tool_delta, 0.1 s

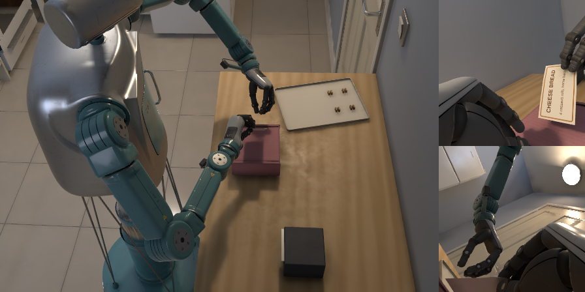R 34 1143 1053, 54 62 57, 4 -70 71, 0, tips 15 40 124, 21 51 125, 4 50 125. L 72 1196 1182, -9 78 -62, -78 33 53, 6, tips 15 -36 125, 21 -57 125, 4 -57 126. Base. Camera 1309, -4 76 65, 100 5 0

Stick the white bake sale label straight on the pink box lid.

R511510513499500501500t501511496i500494498m500495497 L500500500500500500499t500500500i500500501m500500500 B500500500
